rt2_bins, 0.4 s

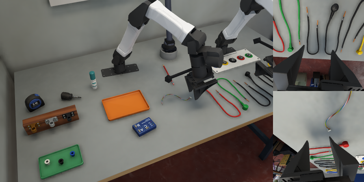R 390 -36 59, 12 25 -96, -99 3 -12, 58. L 397 294 114, -2 1 -100, -2 100 1, 75. Camera 1023 -448 751, -71 17 -68, 26 97 -2

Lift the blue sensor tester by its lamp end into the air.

0 159 55 126 88 120 139 0 128 128 128 128 128 128 0
